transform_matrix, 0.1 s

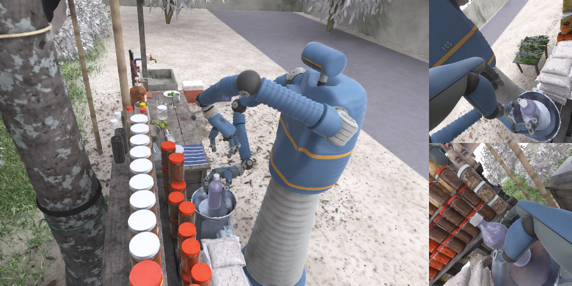R 521 24 428, 34 91 -25, 94 -35 0, 77, tips 25 21 198, 36 123 199, 7 125 199, -22 124 194. L 496 -7 700, -1 0 -100, 90 -43 -1, 72, tips 27 -26 198, 42 -124 200, 11 -123 199, -18 -65 106. Camera 682 1306 1624, -9 -83 -55, -100 6 7
right matrix: 0.090 0.935 0.343 0.521 0.232 -0.354 0.906 0.024 0.968 -0.001 -0.249 0.428; gripper: 0.077; thumb: 0.025 0.021 0.198; index: 0.036 0.123 0.199; middle: 0.007 0.125 0.199; ring: -0.022 0.124 0.194
left matrix: 0.432 0.902 -0.010 0.496 0.902 -0.432 -0.003 -0.007 -0.007 -0.008 -1.000 0.700; gripper: 0.072; thumb: 0.027 -0.026 0.198; index: 0.042 -0.124 0.200; middle: 0.011 -0.123 0.199; ring: -0.018 -0.065 0.106

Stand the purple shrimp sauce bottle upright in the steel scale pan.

right matrix: 0.100 0.932 0.348 0.523 0.244 -0.362 0.900 0.028 0.965 -0.005 -0.264 0.407; gripper: 0.062; thumb: 0.030 0.053 0.193; index: 0.037 0.108 0.197; middle: 0.007 0.116 0.198; ring: -0.022 0.119 0.193
left matrix: 0.432 0.902 -0.010 0.496 0.902 -0.432 -0.003 -0.008 -0.007 -0.008 -1.000 0.700; middle: 0.011 -0.124 0.199; ring: -0.019 -0.065 0.106
